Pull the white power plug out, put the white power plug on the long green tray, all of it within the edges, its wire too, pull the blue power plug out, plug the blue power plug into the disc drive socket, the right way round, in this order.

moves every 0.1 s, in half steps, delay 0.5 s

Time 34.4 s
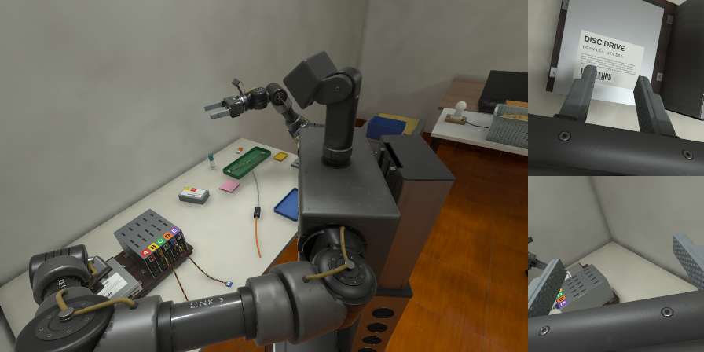C536 R440595494408507461462507592110e538640529 L373663356467582546558479579040e439588282

L547492523535480490500
L547490523535480490500e519538468
L547492523537480491500e519538466
L548492522537482491500e519544473
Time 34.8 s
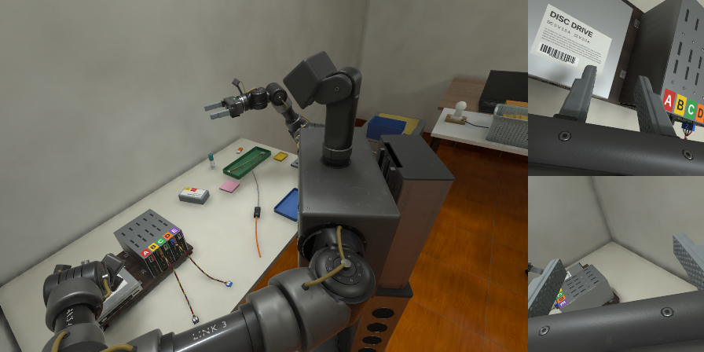C536 R440595494408507461462507592110e538640529 L383661362463571560545457578040e443595271

L548494522535482490500e519552474
L546490521535482490500
L548492522537482491500
L548492522537482491500
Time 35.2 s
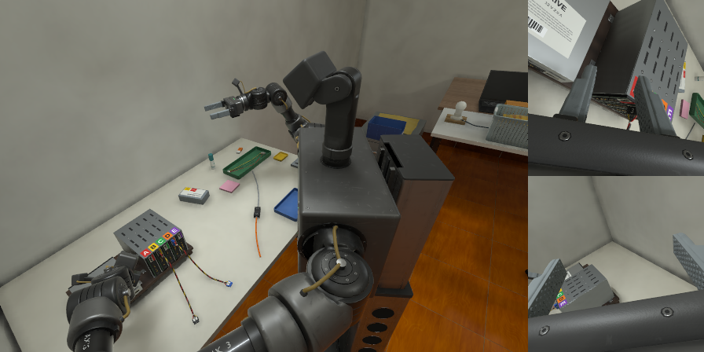C536 R440595494408507461462507592110e538640529 L392659367458558570531437571040e447603263

L550494522537482491500
L550492522538484493500
L550494522540484494500
L550500522540484494500
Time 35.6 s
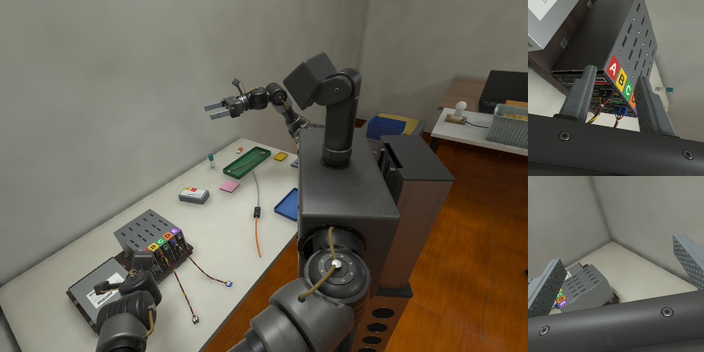C536 R440595494408507461462507592110e538640529 L401658371452544576518420557040e450613258

L545510525539484496500
L536534531539486498500e543626549
L526558536536488499500e548626561
L509570532525490500500e539596556
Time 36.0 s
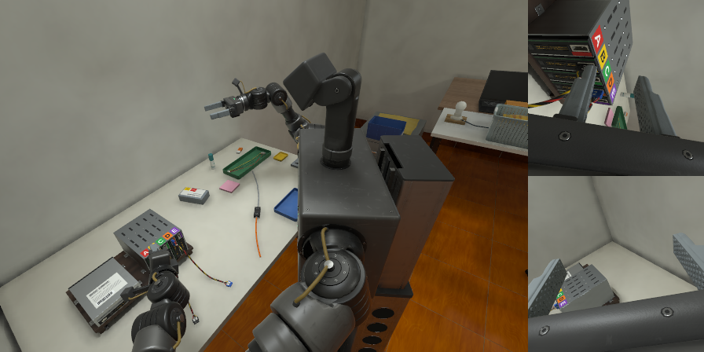C536 R440595494408507461462507592110e538640529 L410656375445527579507407537040e454626257

L495566523
L489540513504498501500
hold
hold
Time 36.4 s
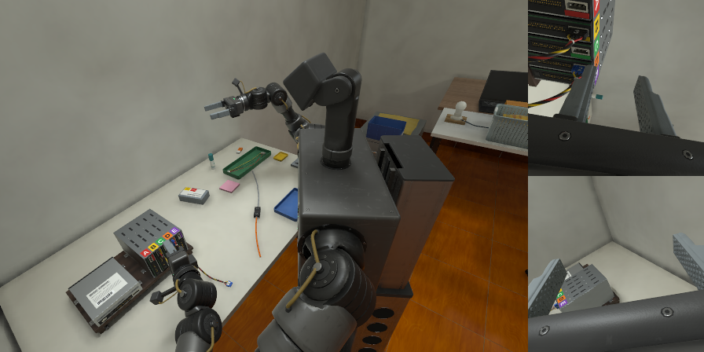C536 R440595494408507461462507592110e538640529 L419658380437509577500401512040e461648262

hold
hold
L489500520
L480500538502500501500
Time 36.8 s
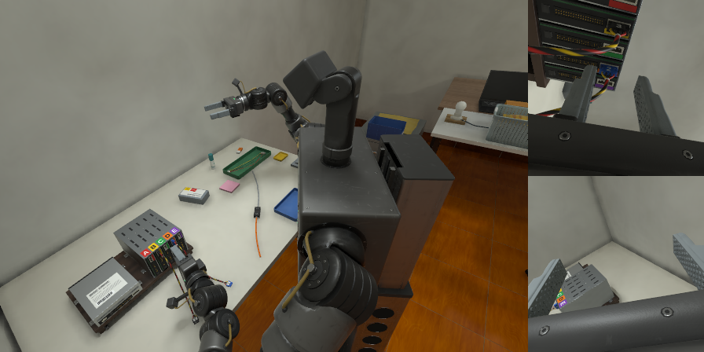C536 R440595495408507461462507592110e538640529 L419670385434501575500400501040e466661271

L477500545
L483502541
L487502534
L491502527
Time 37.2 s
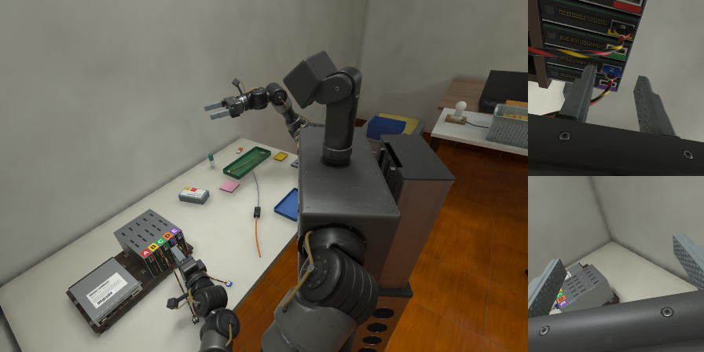C536 R440595494408507461462507592110e538640529 L419670385434501575500400501040e466661271

L495502517
hold
hold
L501498498500500500460
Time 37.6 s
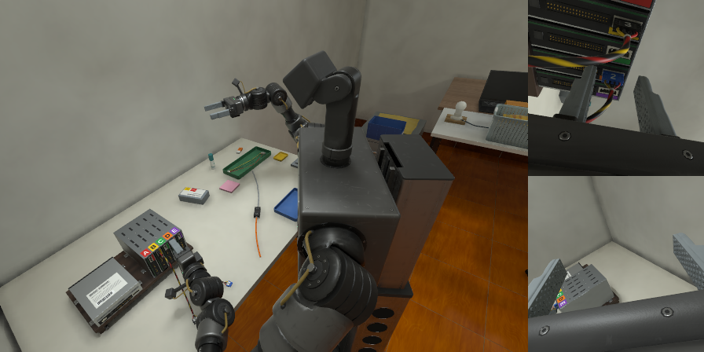C536 R440595495408507461462507592110e538640529 L415671393434500575500400500040e463663278

hold
hold
hold
hold
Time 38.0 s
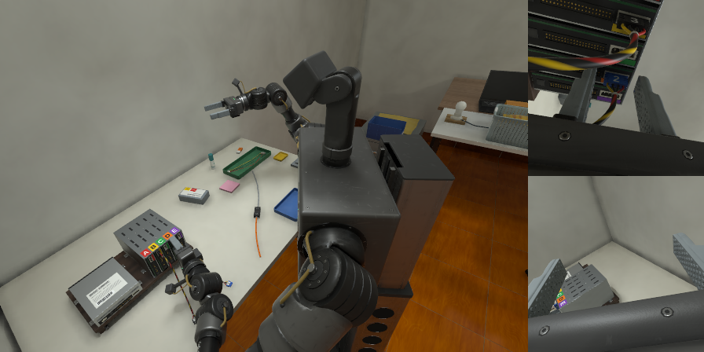C536 R440595495408507461462507592110e538640529 L414671396434500575500400500040e462664282

hold
hold
hold
hold
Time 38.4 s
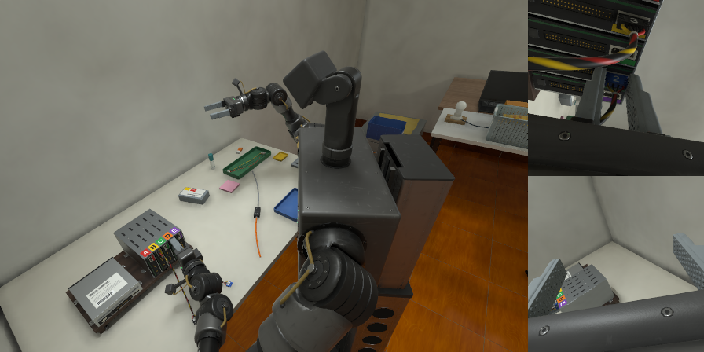C536 R440595494408507461462507592110e538640529 L414671396434500575500400500022e462664282

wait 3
L506496496
L514496490
L522496484
L528496479
L536498474
R507494492 L536498472
L528498478
R500500500 L508500496e497496495
R496504505
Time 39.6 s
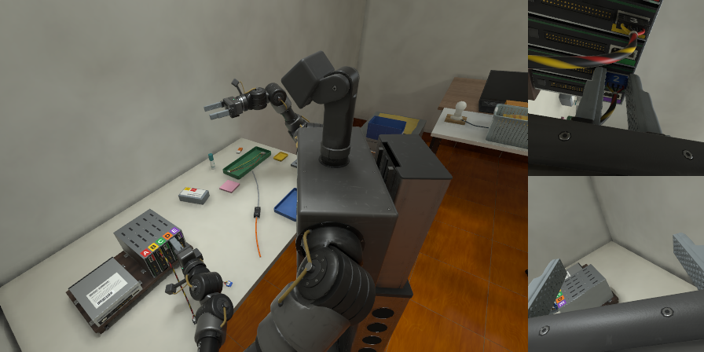C536 R439596495408507461462507592110e538640529 L414671396433501575500400500022e462664281

hold
L501500498
hold
hold
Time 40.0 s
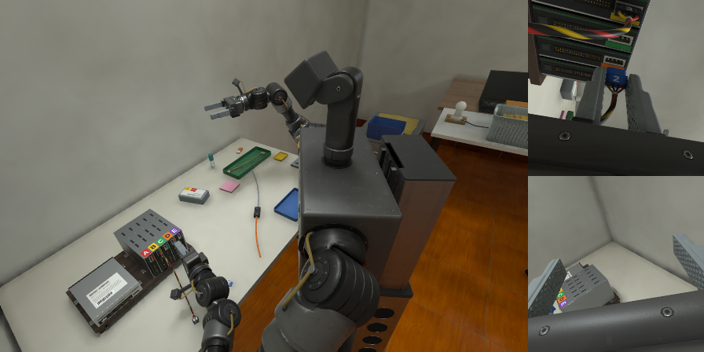C536 R440595494408507461462507592110e538640529 L420670391434499575500400499022e465665277

L500502500
hold
L501500498
hold
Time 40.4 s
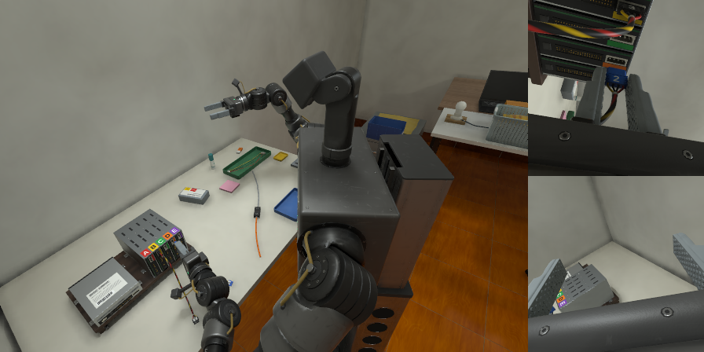C536 R440595495408507461462507592110e538640529 L419671392434500575500400500022e464664278

hold
L500500500
hold
L504492495494500504500
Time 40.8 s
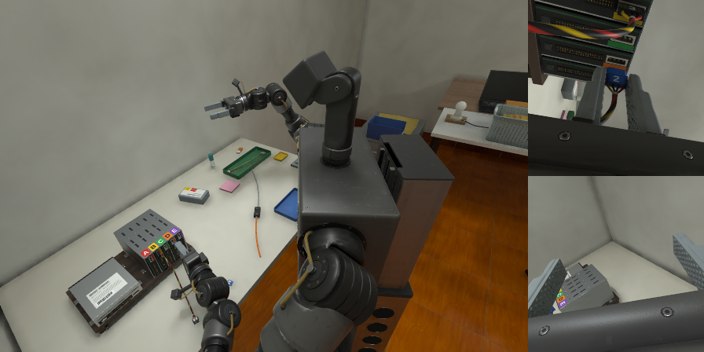C536 R440595495408507461462507592110e538640529 L419671392434500575500400500022e465665278

L508480488486500512500
L511468480477500518500
L510464474472500522500
L507464466469500524500
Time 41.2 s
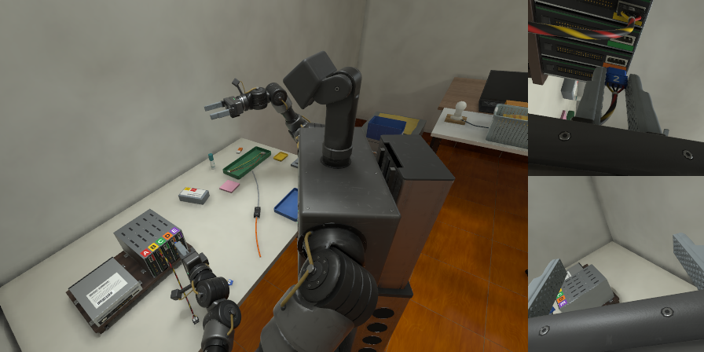C536 R440595494408507461462507592110e538640529 L419671392434500575500400500022e465664278

L500466462467500523500
L492472460467500523500
L487476456469500524500
L481482454469500524500
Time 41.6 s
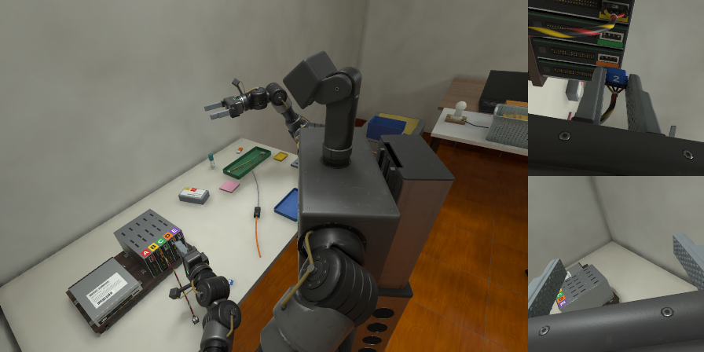C536 R440595494408507461462507592110e538640529 L421668390434502575507401508022e464662275

L477486453469500524500e494448458
L473492454467500523500
L469500452467500523500
L467508454467500523500
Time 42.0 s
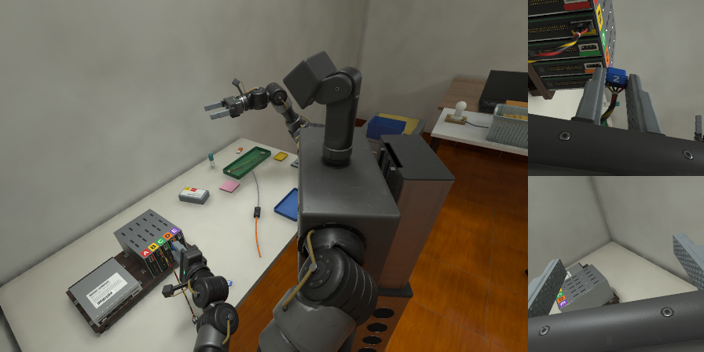C536 R440595494408507461462507592110e538640529 L421661383433508574522407530022e462655268

L464514455469500524500
L465520459469500524500
L464528463469500524500
L462536469467500525500
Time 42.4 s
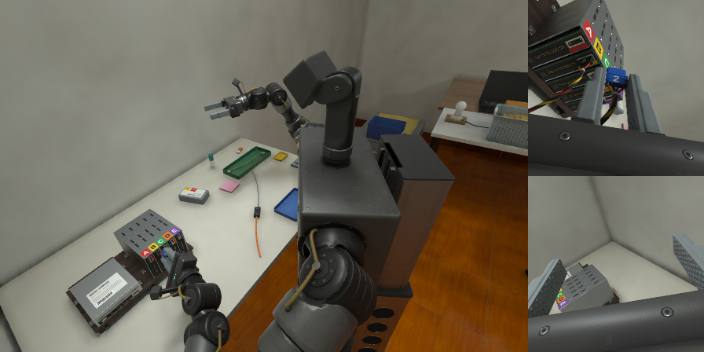C536 R440595494408507461462507592110e538640529 L417658374431512572536420548022e461645260

L460540473467500523500
L463546478467500523500e496504507
L464552482469500524500e494510513
L466560489469498524500e493520521
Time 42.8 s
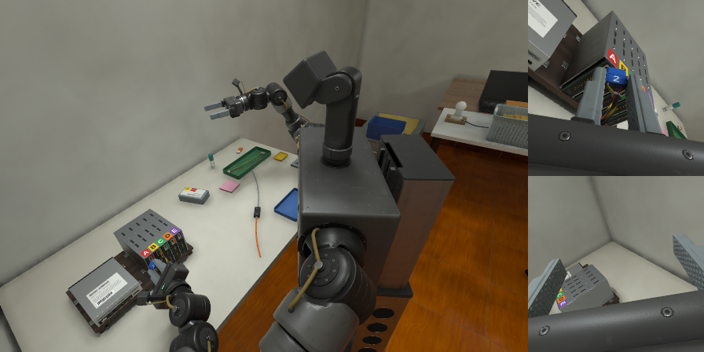C536 R440595494408507461462507592110e538640529 L410661365429516568547439564022e463640254

L468566494469498524500
L473566500472500521500
L478560503478500516500
L482548505484500512500
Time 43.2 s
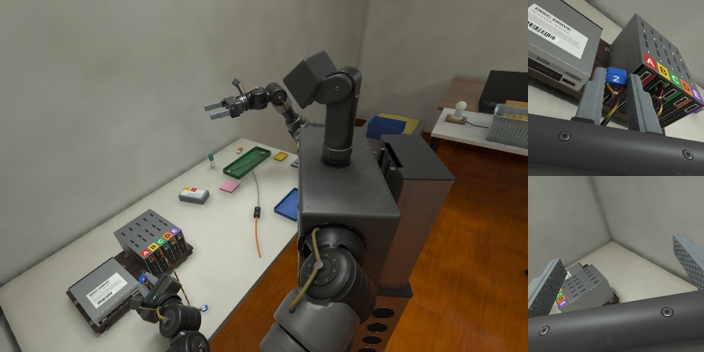C536 R440595494408507461462507592110e538640529 L402668359426519565556464575022e463639253

L486544506489500507500
L491530503494500504500
L497516503
L500504500
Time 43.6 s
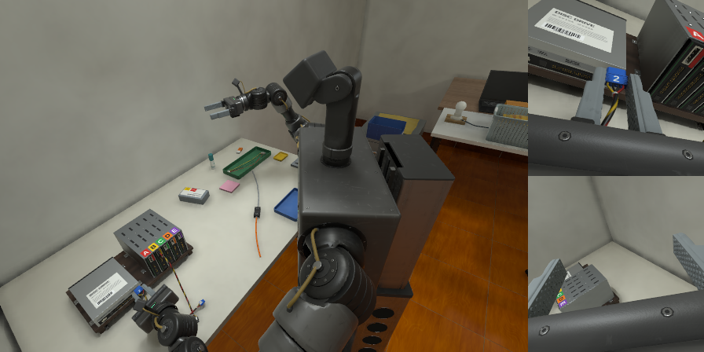C536 R440595494408507461462507592110e538640529 L396681358423520560559489580022e462644258

hold
hold
hold
hold
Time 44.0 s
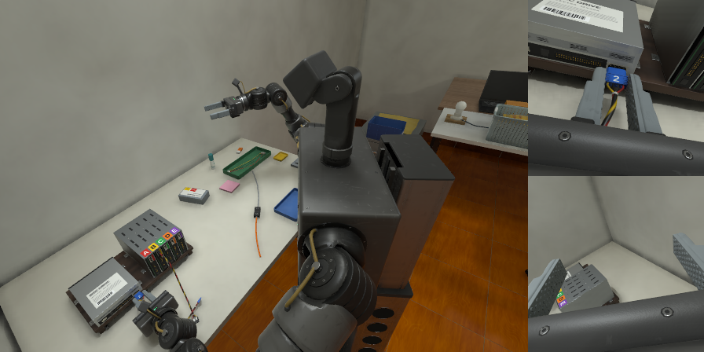C536 R440595494408507461462507592110e538640529 L393690359422521559560499580022e461649262

L499498502
hold
hold
hold
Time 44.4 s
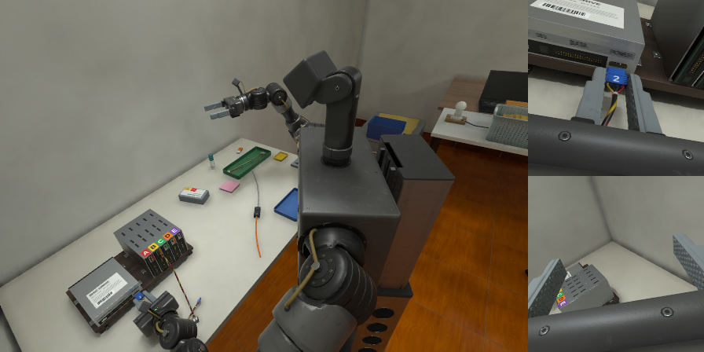C536 R440595494408507461462507592110e538640529 L393690359422521558560500580022e462649263

hold
L497502503499500502500
L494502506
L493502508
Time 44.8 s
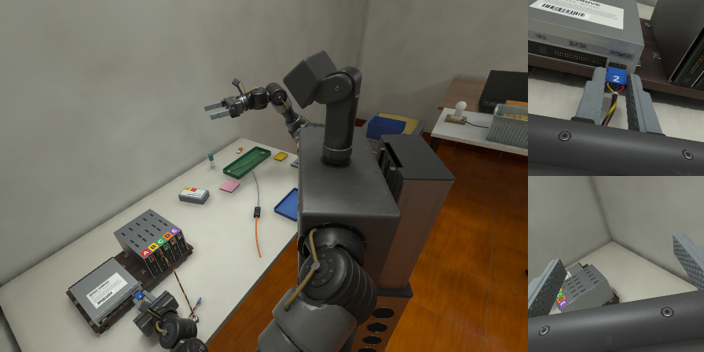C536 R440595494408507461462507592110e538640529 L393690359422521558560500580022e461649263

L491500508
L492500506
L492500506
L492500506
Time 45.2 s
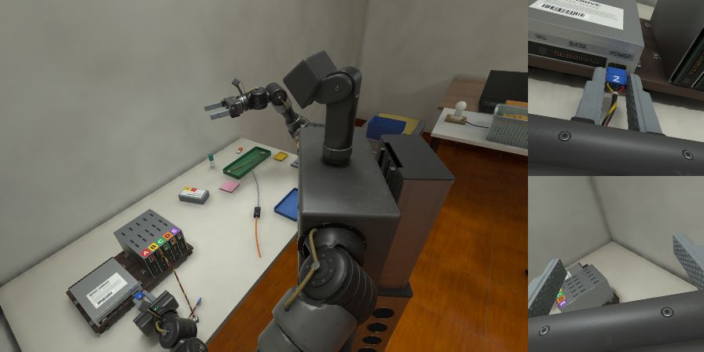C536 R440595494408507461462507592110e538640529 L393690359421520558560500580022e461649263

L492500506
hold
hold
hold
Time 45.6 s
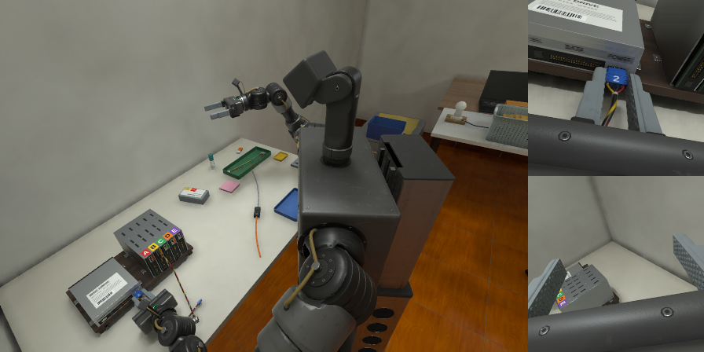C536 R440595494408507461462507592110e538640529 L391690361421520558560500580022e460650265

L486498510
L477496518
L470494522
L467492523
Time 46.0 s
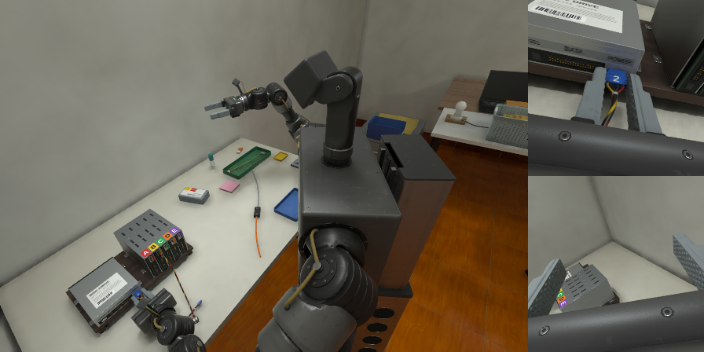C536 R440595494408507461462507592110e538640528 L390690361421520558560500580022e460650266

R494504506 L467492523
hold
R496504505 L481494515
L488494511
L494496504e497500503
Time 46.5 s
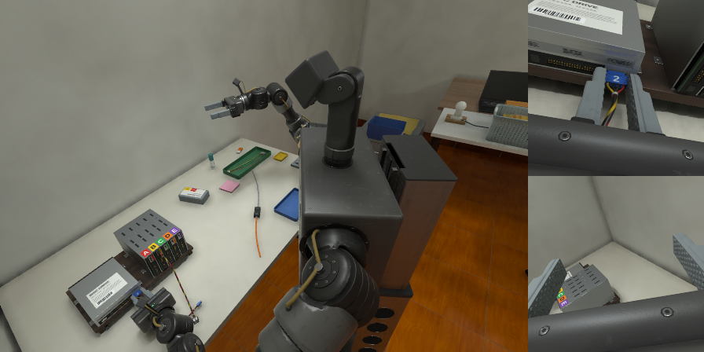C536 R441594494408507461461507592110e538640528 L389690362422521558560500580022e459649267

L503498499
R497500501 L503498499
hold
R499498497 L503498499499500502500
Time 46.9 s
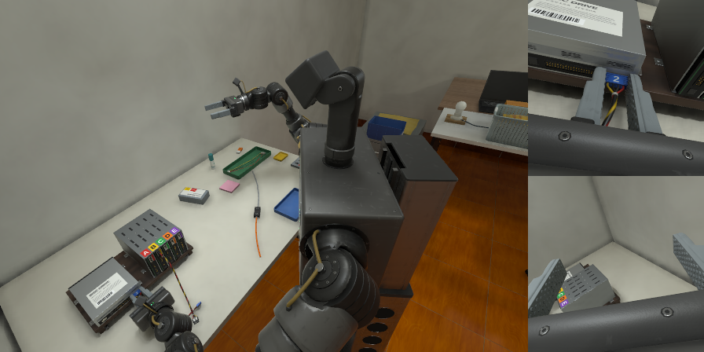C536 R441594494408507461462507592110e538640528 L389690362422522558560500580022e459649267

hold
L503498497
R503500499
L503498497500498500514
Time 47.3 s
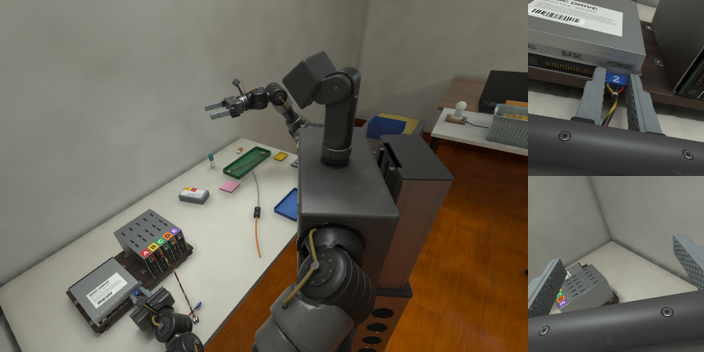C536 R440595495408507461462507592110e538640529 L389690362421521558560500580022e459649267

hold
hold
R502500501 L503500499
L504496499
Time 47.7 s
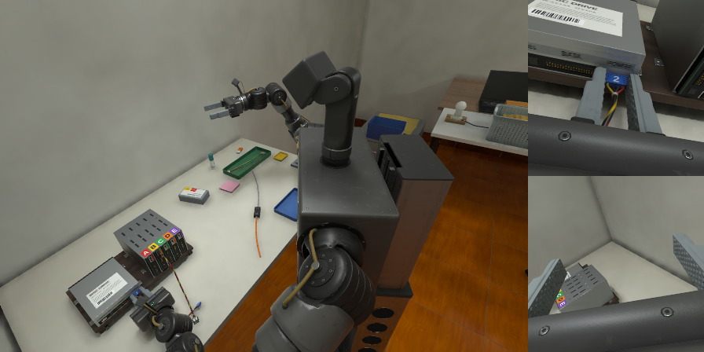C536 R439595495408507461462507592110e538640529 L389690362421521558560501580022e459649267

L511486493
L517468487
L523452482
L525438481
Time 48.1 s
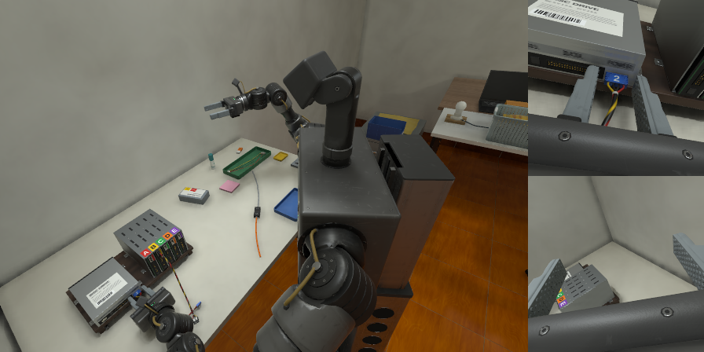C536 R440595494408507461462507592110e538640529 L389690362421521558559501581036e459649266

L528426479
L530414478e506450456
L531406476e506442454
L531412476e507444458
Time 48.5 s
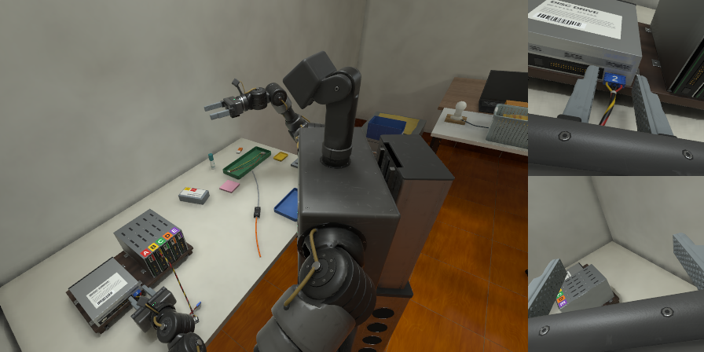C536 R440595494408507461462507592110e538640529 L391687361421521557559501581036e460648264

L525426481501502503500
L517450487
L508476494
hold
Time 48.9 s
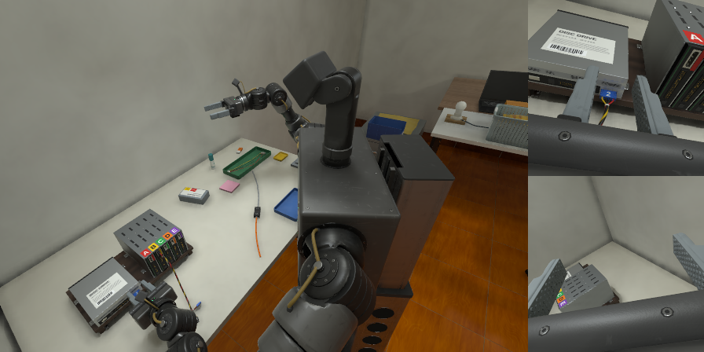C536 R440595494408507461462507592110e538640529 L396673357421521557559501581036e461641256

hold
hold
L500500500
hold
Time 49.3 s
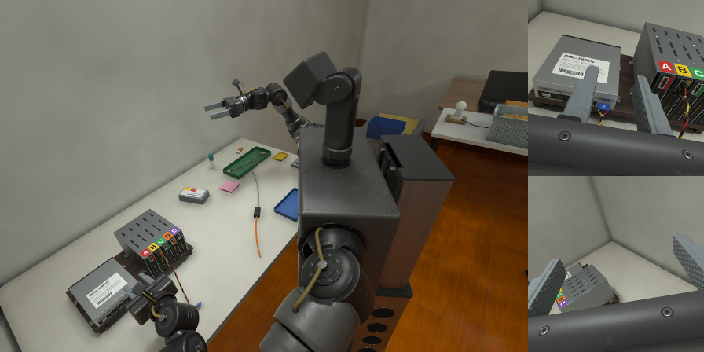C536 R440595494408507461462507592110e538640529 L402659353421520558559501581036e463632249

hold
hold
hold
hold
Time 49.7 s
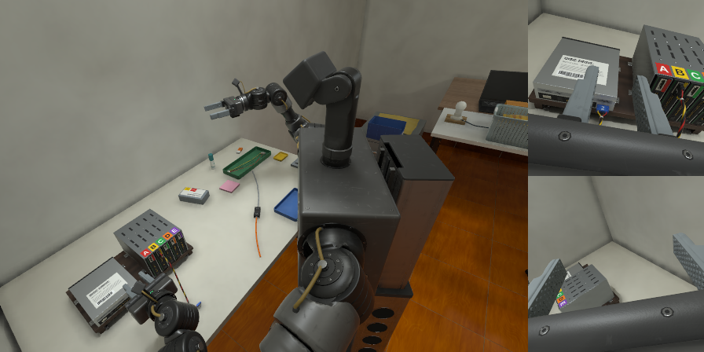C536 R440595494408507461462507592110e538640529 L402658353421520558559501580036e463632249

hold
hold
hold
hold
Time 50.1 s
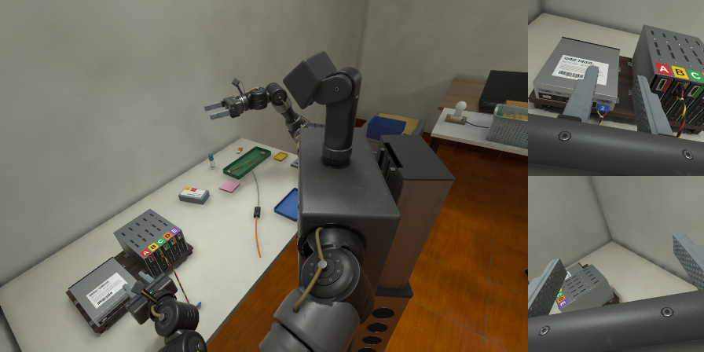C536 R440595494408507461462507592110e538640529 L402658353421520558559501580036e463632249

done
